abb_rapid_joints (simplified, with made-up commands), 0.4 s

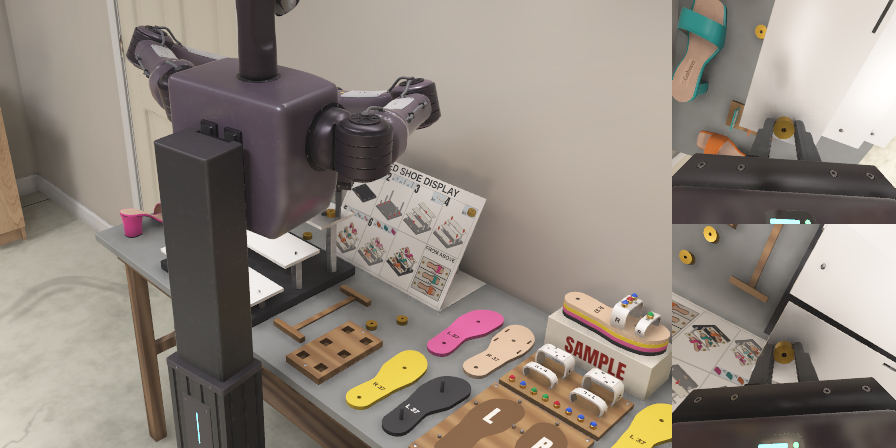R joints 88 -11 -106 72 -74 2 148, 426 121 201, 1 -1 -100, -44 90 -1, 25. L joints 104 66 -126 88 -66 6 -150, 471 436 202, 1 0 -100, -99 -14 -1, 27. Torso joints 878. Base. Camera -952 -948 1106, 70 53 -48, 61 -79 1
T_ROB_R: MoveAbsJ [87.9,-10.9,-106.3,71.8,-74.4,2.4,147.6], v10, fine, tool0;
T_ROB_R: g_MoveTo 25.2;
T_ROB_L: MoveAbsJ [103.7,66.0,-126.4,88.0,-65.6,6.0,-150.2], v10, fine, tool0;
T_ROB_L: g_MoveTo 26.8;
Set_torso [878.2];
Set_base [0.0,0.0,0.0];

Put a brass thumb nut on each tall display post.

T_ROB_R: MoveAbsJ [85.9,-10.0,-103.6,71.4,-76.2,-0.3,160.4], v30, fine, tool0;
T_ROB_R: g_MoveTo 0.0;
T_ROB_L: MoveAbsJ [104.4,65.3,-127.9,87.6,-65.2,6.6,-165.5], v20, fine, tool0;
T_ROB_L: g_MoveTo 0.0;
Set_base [-0.1,-0.1,0.0];
